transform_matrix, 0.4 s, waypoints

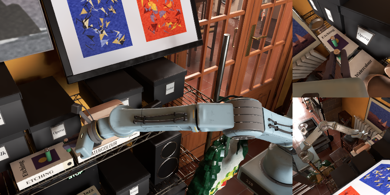R 764 -351 93, 73 -53 -44, -58 -82 3, 12. Base. Camera 910 285 673, -47 -68 -56, -82 57 0
matrix: 0.375 -0.576 0.726 0.764 -0.228 -0.816 -0.531 -0.351 0.899 0.034 -0.437 0.093; gripper: 0.012
base: 0.000 0.000 0.000

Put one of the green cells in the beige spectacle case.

matrix: 0.651 -0.236 0.721 0.738 0.072 -0.927 -0.369 -0.343 0.756 0.293 -0.586 0.118; gripper: 0.000
